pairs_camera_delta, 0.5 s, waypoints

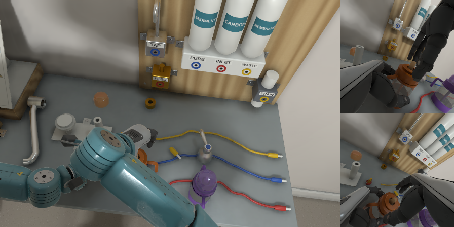R -87 100 659, -9 56 83, 58 -64 50, 74, tips 14 3 124, 22 92 126, 4 91 126. L -98 144 724, 87 35 36, -9 81 -57, 52, tips 17 -12 124, 21 -79 126, 5 -79 126. Base. Camera 731, 8 -57 -82

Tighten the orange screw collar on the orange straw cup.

R: position x=+81 y=-17 z=-29 rotation rx=+2.5 ry=-20.7 rz=-30.6 grip=+4 thumb thumb_x=+0 thumb_y=-3 thumb_z=+0 index index_x=-1 index_y=+1 index_z=+0 middle middle_x=+0 middle_y=+2 middle_z=+0 | L: position x=-1 y=+0 z=-1 grip=+8 thumb thumb_x=-1 thumb_y=+5 thumb_z=+0 index index_x=+0 index_y=-5 index_z=+0 middle middle_x=+0 middle_y=-5 middle_z=+0 | base forward=+0 left=+0 turn_left=+0.0
